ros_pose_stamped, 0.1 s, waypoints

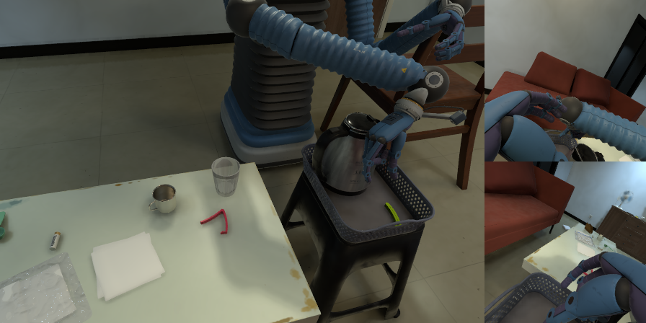R 958 -61 193, 33 -9 -94, 8 -99 12, 40, tips 16 2 143, 15 81 142, 6 34 79, -9 31 70. L 710 131 412, 12 -93 -34, -99 -10 -9, 116, tips 15 27 139, 23 -111 142, 6 -111 142, -11 -111 137. Camera 1429 -559 742, -72 22 -66, 26 97 4
right_pose: {position: {x: 0.9585, y: -0.0609, z: 0.1930}, orientation: {x: 0.983, y: 0.049, z: 0.166, w: 0.054}}
right_gripper: {position: 0.0405}
right_thumb: {thumb_x: 0.0156, thumb_y: 0.0022, thumb_z: 0.1431}
right_index: {index_x: 0.0148, index_y: 0.0815, index_z: 0.1420}
right_middle: {middle_x: 0.0063, middle_y: 0.0339, middle_z: 0.0794}
right_ring: {ring_x: -0.0087, ring_y: 0.0315, ring_z: 0.0704}
left_pose: {position: {x: 0.7102, y: 0.1309, z: 0.4116}, orientation: {x: 0.588, y: -0.568, z: 0.450, w: 0.360}}
left_gripper: {position: 0.1162}
left_thumb: {thumb_x: 0.0151, thumb_y: 0.0268, thumb_z: 0.1388}
left_index: {index_x: 0.0231, index_y: -0.1109, index_z: 0.1422}
left_middle: {middle_x: 0.0060, middle_y: -0.1108, middle_z: 0.1421}
left_ring: {ring_x: -0.0106, ring_y: -0.1115, ring_z: 0.1375}

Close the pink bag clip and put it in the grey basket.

right_pose: {position: {x: 0.9466, y: -0.1048, z: 0.1907}, orientation: {x: 0.973, y: 0.161, z: 0.147, w: 0.079}}
right_gripper: {position: 0.0585}
right_thumb: {thumb_x: 0.0148, thumb_y: -0.0106, thumb_z: 0.1414}
right_index: {index_x: 0.0148, index_y: 0.0926, index_z: 0.1420}
right_middle: {middle_x: 0.0066, middle_y: 0.0342, middle_z: 0.0788}
right_ring: {ring_x: -0.0087, ring_y: 0.0318, ring_z: 0.0690}
left_pose: {position: {x: 0.7105, y: 0.1315, z: 0.4113}, orientation: {x: 0.588, y: -0.568, z: 0.450, w: 0.360}}
